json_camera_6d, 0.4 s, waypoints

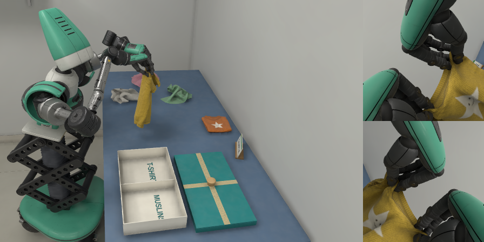R -157 -228 1533, 51 68 52, 60 -72 36, 0, tips 15 38 124, 22 53 126, 4 52 127, -13 47 122, -28 49 110. L -173 -277 1613, 48 66 58, -84 15 53, 0, tips 15 -40 123, 23 -51 126, 3 -49 126, -13 -47 121, -27 -49 109. Base. Camera 990, 7 -85 -52
{"right": {"position": [-0.157, -0.228, 1.533], "rotation": [-0.620, -0.132, 0.773, 0.598, -0.717, 0.357], "gripper": 0.000, "thumb": [0.015, 0.038, 0.124], "index": [0.022, 0.053, 0.126], "middle": [0.004, 0.052, 0.127], "ring": [-0.013, 0.047, 0.122], "little": [-0.028, 0.049, 0.110]}, "left": {"position": [-0.173, -0.277, 1.613], "rotation": [-0.263, 0.741, -0.618, -0.835, 0.145, 0.530], "gripper": 0.000, "thumb": [0.015, -0.040, 0.123], "index": [0.023, -0.051, 0.126], "middle": [0.003, -0.049, 0.126], "ring": [-0.013, -0.047, 0.121], "little": [-0.027, -0.049, 0.109]}, "base": [0.000, 0.000, 0.000]}

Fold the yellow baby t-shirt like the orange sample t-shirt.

{"right": {"position": [-0.156, -0.263, 1.511], "rotation": [-0.619, -0.132, 0.774, 0.597, -0.720, 0.354], "gripper": 0.000, "thumb": [0.021, 0.078, 0.101], "index": [0.018, 0.028, 0.114], "middle": [0.005, 0.036, 0.118], "ring": [-0.013, 0.047, 0.122], "little": [-0.028, 0.049, 0.110]}, "left": {"position": [-0.173, -0.312, 1.591], "rotation": [-0.261, 0.745, -0.614, -0.832, 0.149, 0.535], "gripper": 0.000, "thumb": [0.021, -0.078, 0.101], "index": [0.017, -0.025, 0.112], "middle": [0.005, -0.036, 0.119], "ring": [-0.013, -0.048, 0.122], "little": [-0.027, -0.050, 0.109]}, "base": [0.000, 0.000, 0.000]}
